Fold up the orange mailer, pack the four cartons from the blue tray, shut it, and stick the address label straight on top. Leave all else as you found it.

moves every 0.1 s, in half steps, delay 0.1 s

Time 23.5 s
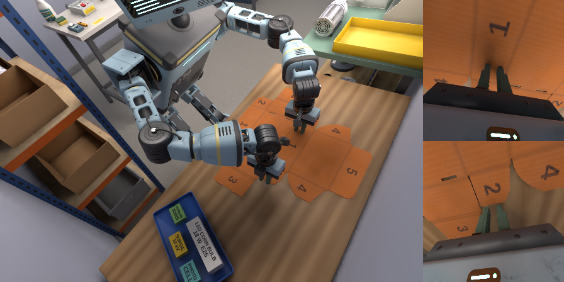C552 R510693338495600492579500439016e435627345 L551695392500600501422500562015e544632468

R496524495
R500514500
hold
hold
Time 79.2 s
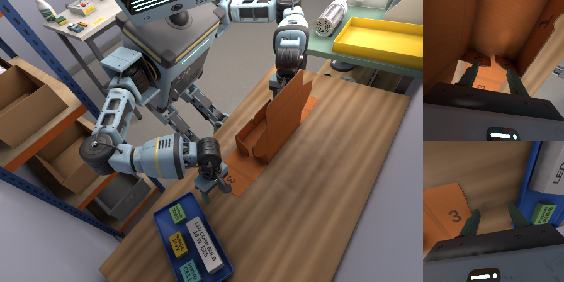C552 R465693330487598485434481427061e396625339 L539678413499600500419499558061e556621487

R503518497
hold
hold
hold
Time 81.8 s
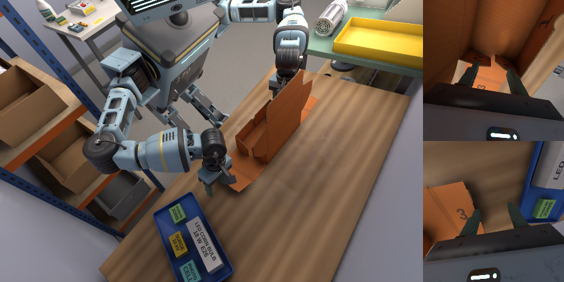C552 R469686334486598484434479428059e400622338 L539678413500600501419499558061e556622487

R538478538505498496510e523488500
R542488543514498487500
R534492531523500480512
R529484524528500476500
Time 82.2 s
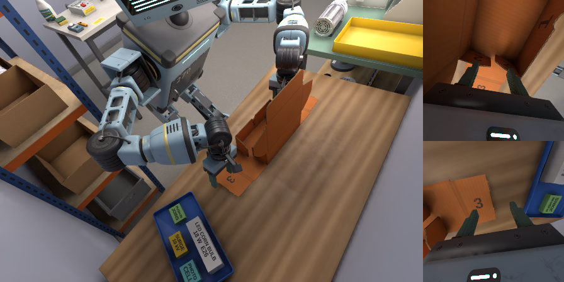C552 R476681341490599488434485426069e404620339 L539678413499600500419499558061e556622487

R528472526528500476508
R534460533519500483500
R543458540512500492500
R557468555509500495500e545484502
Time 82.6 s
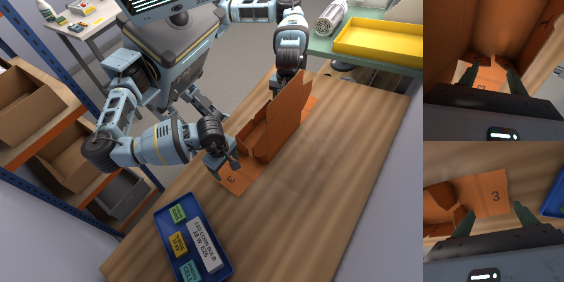C552 R482675348507600506433509426085e400621338 L539678413499600500419499558061e556622487

R567484566508500493500e552486503
R566514568513500487500
R561538561521500482495
R547538545523500481500
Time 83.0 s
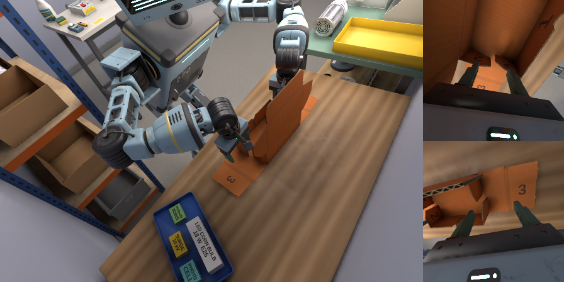C552 R494671362514598513434519427085e411619339 L539678413499600500419499558061e556621487

R536526532521500482469
R531514528516500486500
R527508524509500490500
R520504514
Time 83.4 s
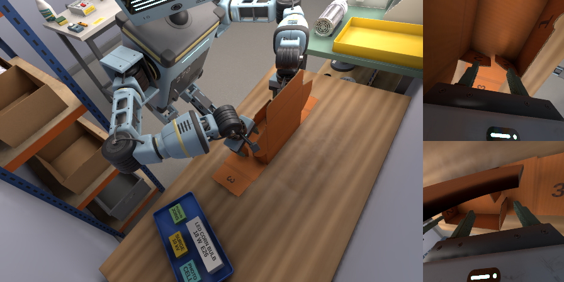C552 R503676371525593528438538431080e413626339 L539678413499600501419499558061e556621487

R510504503502500499500
hold
hold
hold
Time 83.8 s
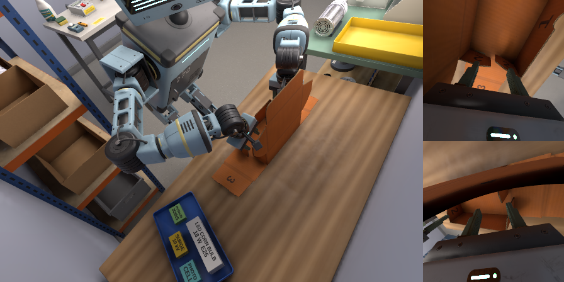C552 R505676374527591530439540432054e414627339 L539678413499600500419499558061e556621487

hold
hold
hold
R504506494
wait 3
R480484471500500500506
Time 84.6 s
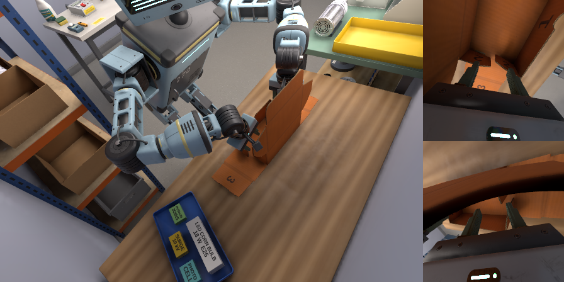C552 R505677373527591530439540432054e414627339 L539678413499600500419499558061e556621487

R455468443
R438478424e430484494
R432500418497500503500
R428516415487500513500
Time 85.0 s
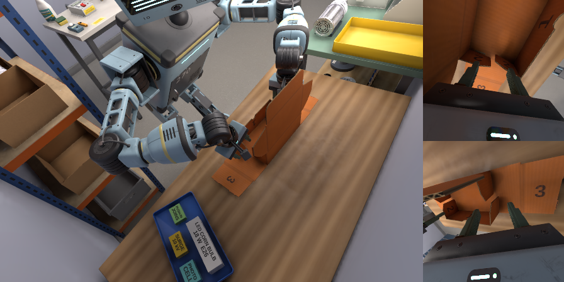C552 R492672359527592528439539432060e400625338 L539678413499600500419499558061e556622487

R430526414478500522500
R431538416466500531500
R431544416458500538500e500488500
R431544416455500543500e508488499
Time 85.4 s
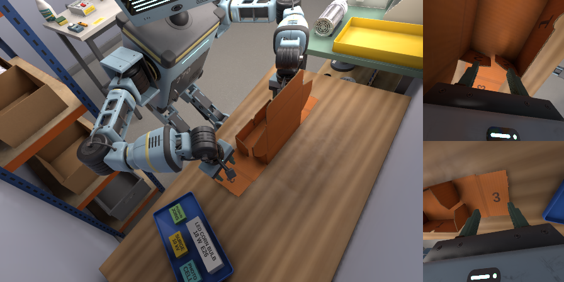C552 R478678343510599510434514426060e394624339 L539678413499600500419499558061e556622487

R437544422457502540500e515498499
R461554448472502524500e508510499
R486562477491500510500
R499552492
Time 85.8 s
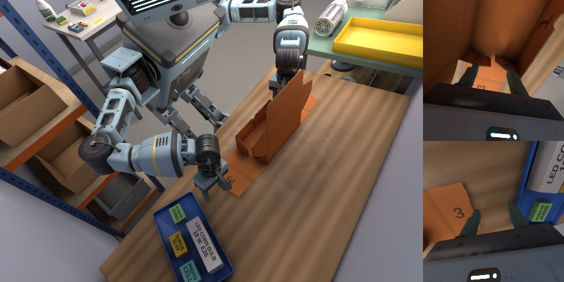C552 R466688330488598486434481427060e396624339 L539678413499600500419499558061e556622487

R505534496
R503522497
R503514497
hold
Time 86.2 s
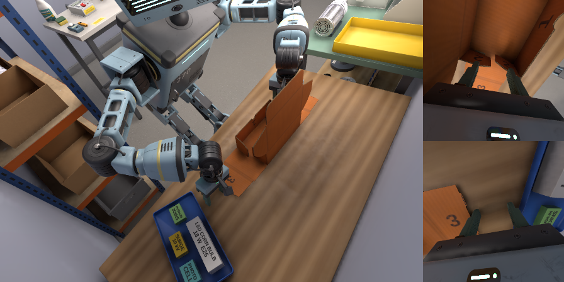C552 R466694329488598486434481427060e396626339 L539678413499600500419499558061e556622487

hold
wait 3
R510508505
R515506512
R518506515
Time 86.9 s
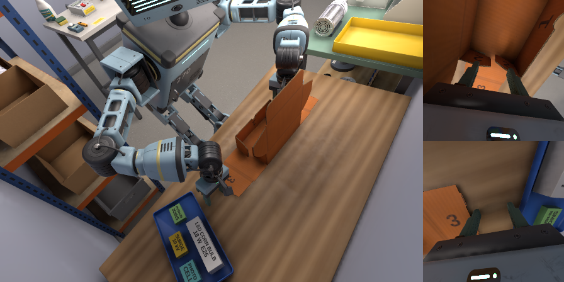C552 R466694330488598486434481427059e397627339 L539678413499600500419499558061e556622487

R517506513
R513500508500500500500
R510490505
R511478507
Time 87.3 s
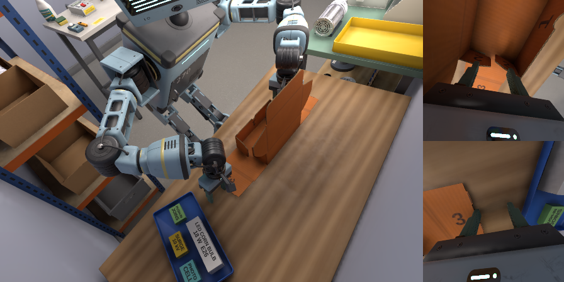C552 R468694332487598485434480427059e399626338 L539678413499600501419499558061e556622487

R514468510
R518464515
R522466520e513482500
R518480515
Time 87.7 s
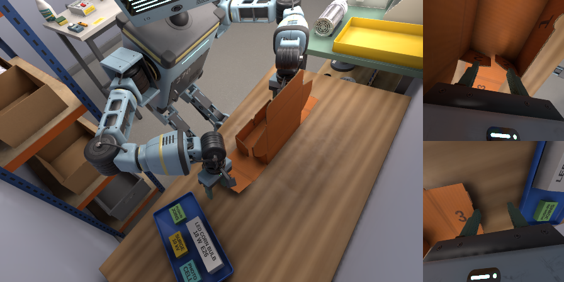C552 R469686333487598485434480428059e400624338 L539678413499600501419499558061e556622487

hold
hold
hold
R493512486510498492500
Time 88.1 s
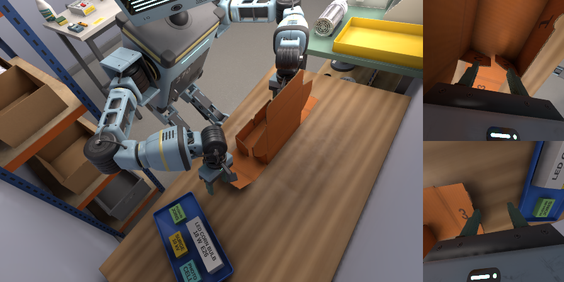C552 R470684334487598485434480428059e400623338 L539678413499600501419499558061e556621487

R480524471518498483500
R480550471521500482500
R490568484518500485500
R510550503509500490500
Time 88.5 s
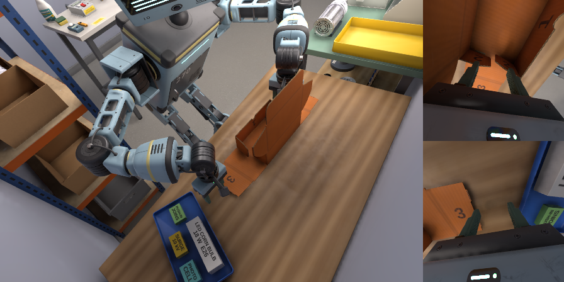C552 R466694330499600498433498426060e391627339 L539678413499600500419499558061e556621487

R520516516503500497500
R521490518
R515478514
R521466518
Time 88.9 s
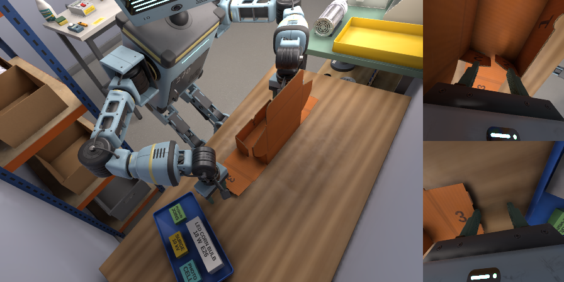C552 R468694332500600499433499426059e392628339 L539678413499600501419499558061e556621487

R526460525e514480497
R533462533499498503500 L505534496
R538468538498498505511
R541476541497498503500
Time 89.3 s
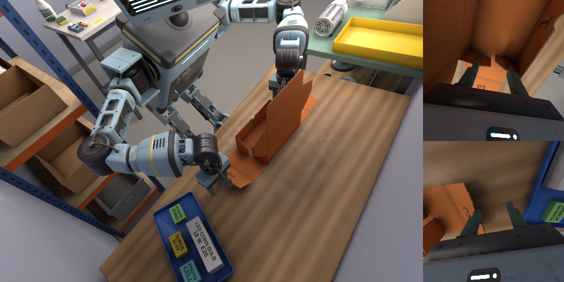C552 R473682337498600496433496426066e396623339 L539678413500600501419499558061e556622487

R542490543501498502510
R532480531510500492500
R528468526519500483509
R534458533518500485500
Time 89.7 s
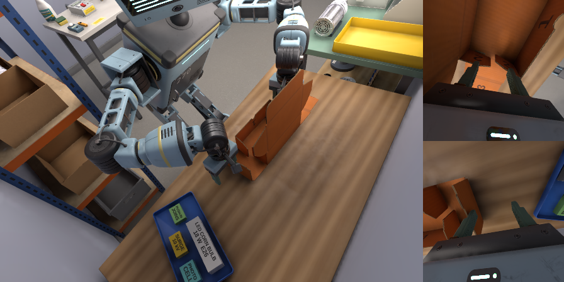C552 R479679345502600501433502426083e401623338 L539678413499600501419499558062e556622488

R544456542511500490500 L508534497499498498500
R557466556508500493500e543486502 L506534498
R564486565508500493500e556488504
R567514566515500488500
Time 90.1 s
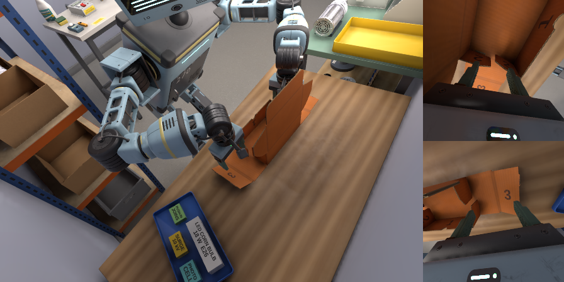C552 R489670356510599510434514426085e406621339 L539678413499600500419499558061e556621487

R561538561521500482495
R548536547523500480500
R534526533521500482473
R530514526516500486500
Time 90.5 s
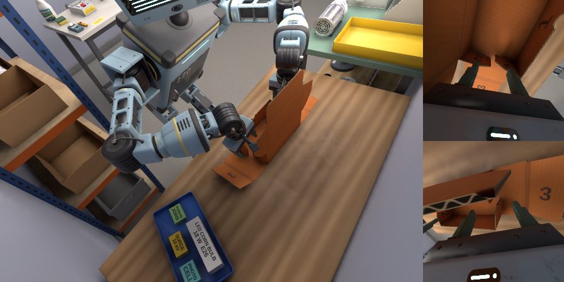C552 R501676369522595524437532430073e413625339 L539678413499600500419499558061e556622487

R527508524510500492500
R520504516505500496500
hold
hold
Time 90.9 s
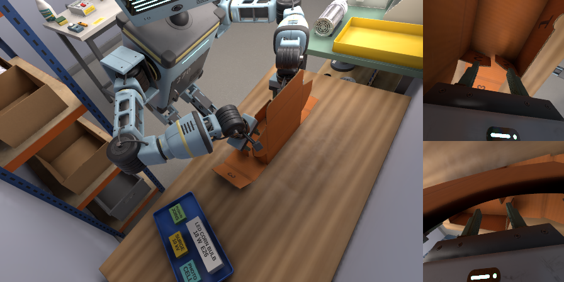C552 R505677373527591530439540432054e414628339 L539678413499600500419499558061e556622487

hold
R483476474502500499460
R460454450505500496460e440478493
R442464431509500490460
R433492422513500489461
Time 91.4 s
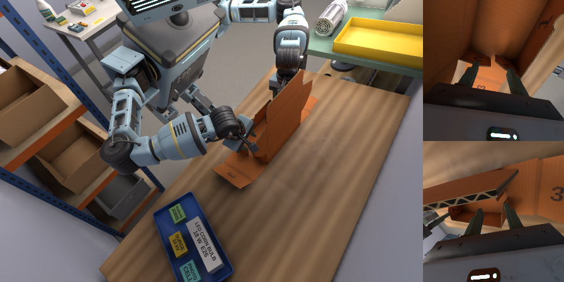C552 R501671368529591531439542433039e408626339 L539678413499600500419499558061e556622487

R432510418513500489500
R434518417513500489500
R434528419513500489500
R435536423513500489500
